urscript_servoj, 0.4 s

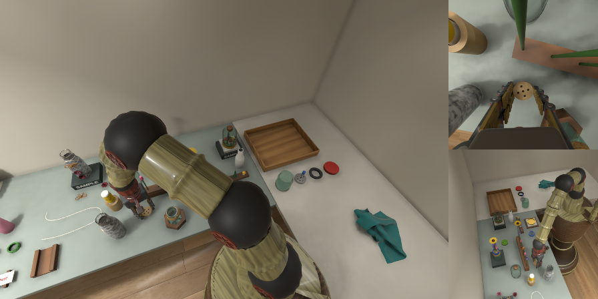R joints -23 28 33 91 0 28 23, 542 222 27, 0 0 -100, 0 -100 0, 45. Torso joints 253. Camera 40 151 938, 50 -37 -78, -59 -81 1
servoj([-0.4080, 0.4892, 0.5792, 1.5819, 0.0006, 0.4893, 0.4074])
rq_move(168)
set_torso([0.253])

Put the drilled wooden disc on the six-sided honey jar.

servoj([-0.3929, 0.3229, 0.5615, 1.6991, 0.0028, 0.5507, 0.2842])
rq_move(177)
